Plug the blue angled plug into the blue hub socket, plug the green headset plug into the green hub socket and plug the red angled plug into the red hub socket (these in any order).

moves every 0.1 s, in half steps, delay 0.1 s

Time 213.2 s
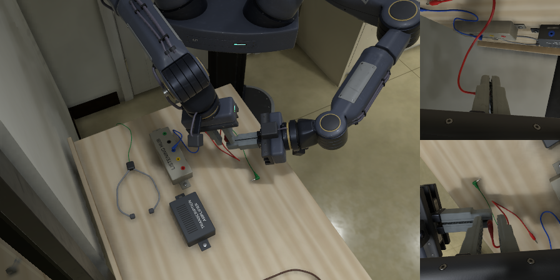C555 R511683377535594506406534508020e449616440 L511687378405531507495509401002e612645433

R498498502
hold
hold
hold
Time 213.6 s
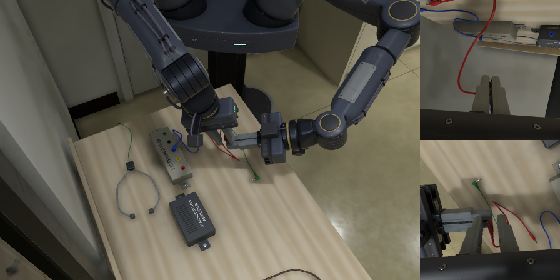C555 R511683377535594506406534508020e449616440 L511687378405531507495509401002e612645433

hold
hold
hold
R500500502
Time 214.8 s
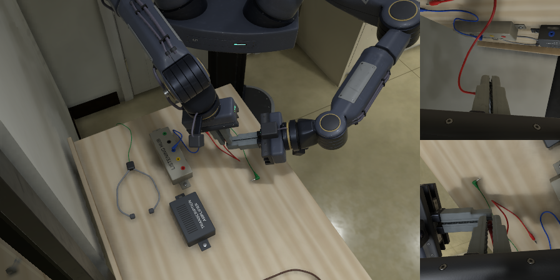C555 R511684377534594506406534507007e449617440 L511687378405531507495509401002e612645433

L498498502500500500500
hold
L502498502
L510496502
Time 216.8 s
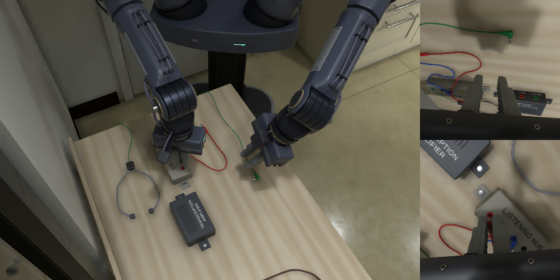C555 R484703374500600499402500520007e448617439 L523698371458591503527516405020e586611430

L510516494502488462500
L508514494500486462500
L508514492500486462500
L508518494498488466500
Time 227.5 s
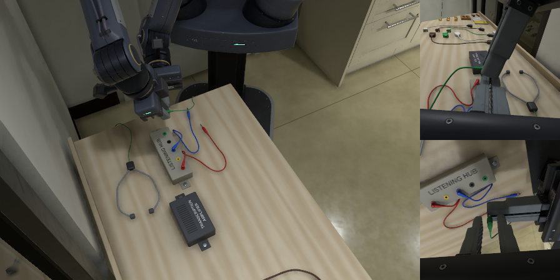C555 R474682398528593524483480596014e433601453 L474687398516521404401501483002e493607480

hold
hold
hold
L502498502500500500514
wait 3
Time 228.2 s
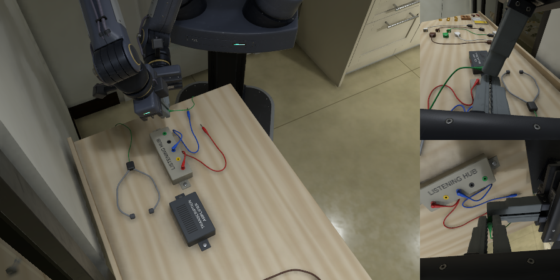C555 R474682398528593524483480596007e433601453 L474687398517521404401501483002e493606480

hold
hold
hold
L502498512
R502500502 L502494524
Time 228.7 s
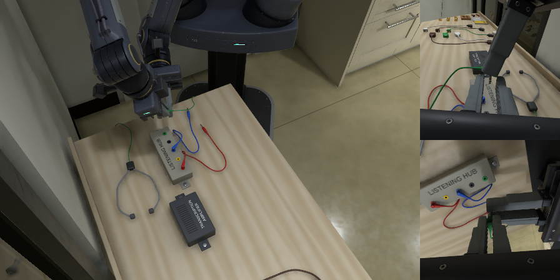C555 R474682398528593524483480596007e433601453 L474687398516521404401501483016e493606481

R502508504498502500500 L506486544
R498520508492502500500 L516478558
R494540512484504498500 L534468570
R490560516476504498500 L552460576
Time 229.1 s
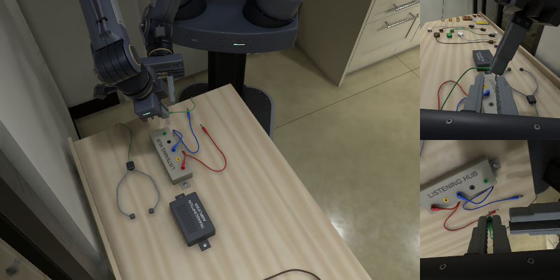C555 R474686399529594520484484597007e432601454 L476684408516521404401501484016e494603485

R490568516476504498500 L562454566
R492566514480504498500 L566450556
R496550508488502498500 L554458538
R500530504 L536470522
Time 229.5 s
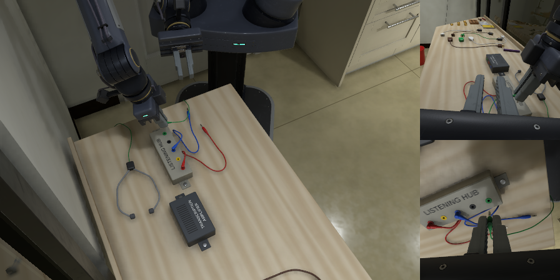C555 R471701402531595505487499599007e426601458 L489673421516521403401501484016e504589495

R502514502498500500500 L520484510
hold
hold
L502498502
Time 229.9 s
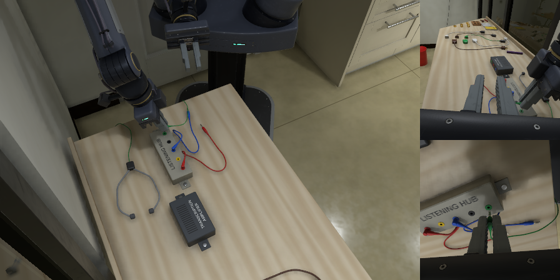C555 R471703402531595504487500599007e426602457 L491671423516521404401501483016e506587496

R502498500
hold
R502502500
R502506500
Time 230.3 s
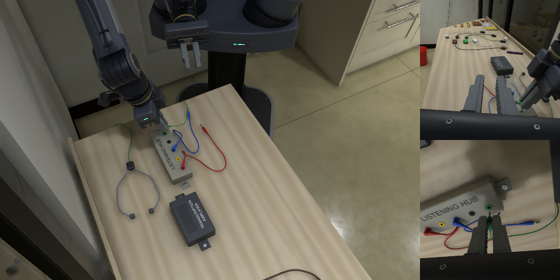C555 R471703401531595504487500599007e426602457 L491671423516521404401501483016e506587496

R502508500
R502510500
R500510500
R500510502
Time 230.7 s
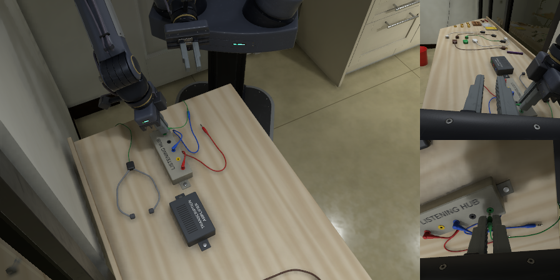C555 R471705401531595505487500599007e426603456 L491671423516521404401501483016e506587496

R502512500
R502514500
R502514500
R502512500
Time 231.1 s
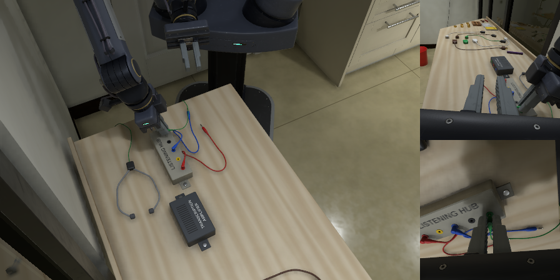C555 R471707401531595505487500599007e426604455 L491671423516521404401501483016e506587496

R502516500
R502520500
hold
R502498500
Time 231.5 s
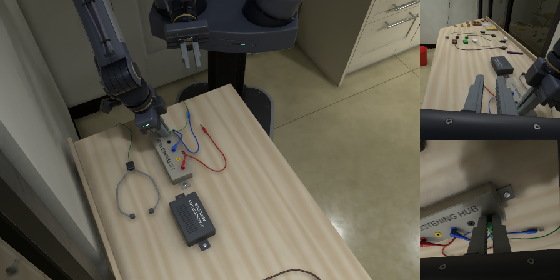C555 R471708401531595505487500599007e426605455 L491671423516521404401501483016e506587496

hold
hold
hold
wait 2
R502498500498500500510
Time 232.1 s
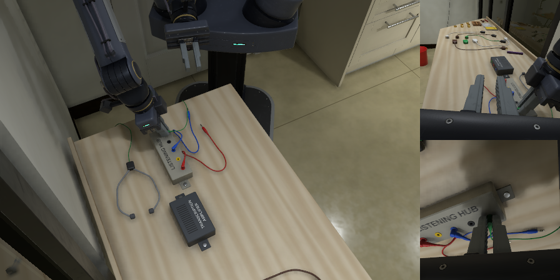C555 R471708401531595505487500599007e426605455 L491671423516521404401501483016e506587496

hold
hold
hold
R502498502500500502528
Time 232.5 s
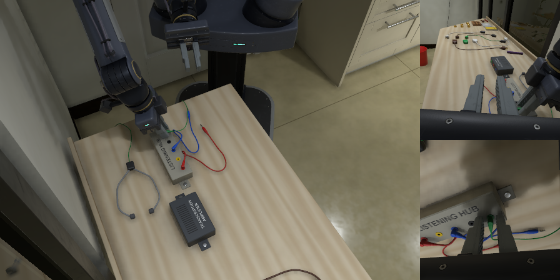C555 R471708401531595504487500599017e426605455 L491671422516521404401501483016e506587496

R502488502
R500474502
R494450500
R488430500
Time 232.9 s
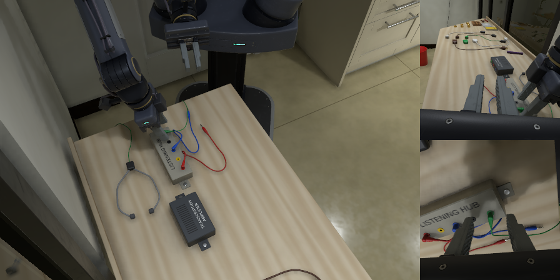C555 R471703401531595504487500599045e426602457 L491671423516521404401501483016e506587496

R484420500
R482426500
R486448500
R492470500
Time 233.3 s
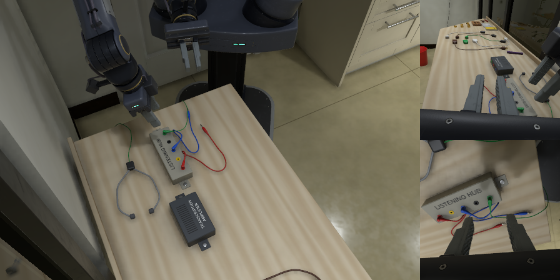C555 R467688401531595504487500599045e425595463 L491671423516521404401501483016e506587496

R498486500
hold
hold
hold
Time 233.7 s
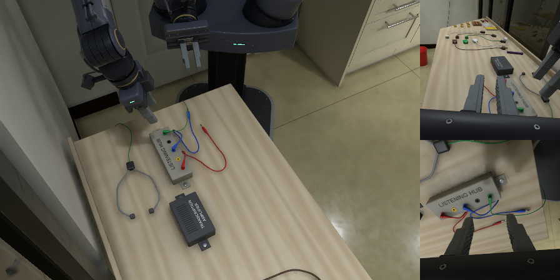C555 R466687400531595504487500599045e425595464 L491671423516521404401501483016e506587496

hold
hold
hold
hold
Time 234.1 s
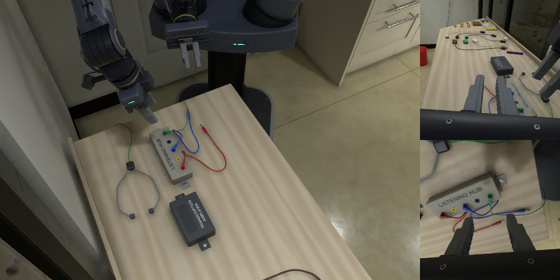C555 R466687400531595504487500599045e425595464 L491671423516521404401501483016e506587496

hold
hold
hold
hold
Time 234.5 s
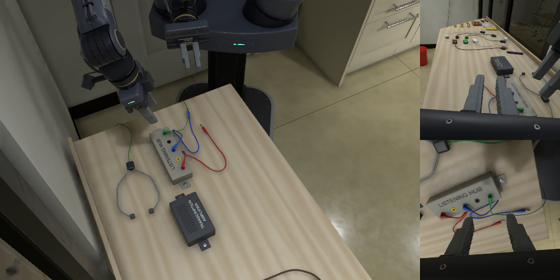C555 R466687400531595504487500599045e425595464 L491671423516521404401501483016e506587496

done
